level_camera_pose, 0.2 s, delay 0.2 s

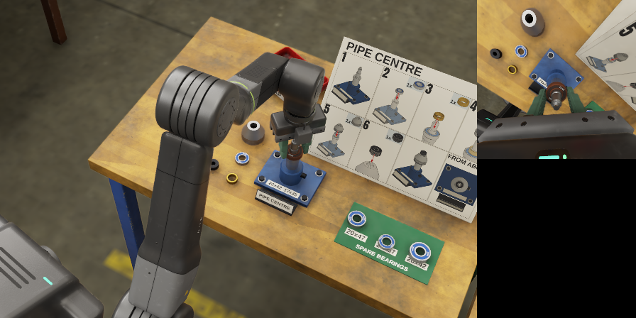R 138 1148 871, 0 100 0, 96 0 28, 41. Base. Camera 1266, 1 81 59, 100 -1 0
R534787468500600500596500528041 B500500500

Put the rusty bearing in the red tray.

R534785468500600500596500528029
